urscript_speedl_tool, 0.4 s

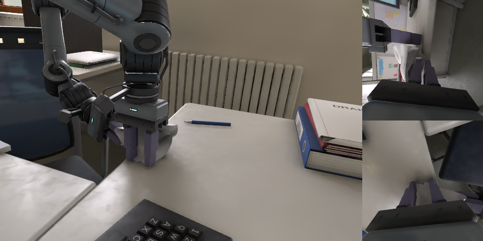R -63 277 497, 1 100 0, -89 1 45, 35. L -100 287 581, 78 28 -56, -23 96 17, 12. Base. Camera 291, 3 36 93, 100 -7 0

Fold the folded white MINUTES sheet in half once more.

speedl(in_tool([0.000, 0.000, 0.000, 0.00, 0.00, 0.00]), a=5) # right
rq_move(161) # right
speedl(in_tool([-0.002, 0.002, 0.003, 0.00, -0.46, -0.14]), a=5) # left
rq_move(223) # left
set_base([0.000, 0.000, 0.000])
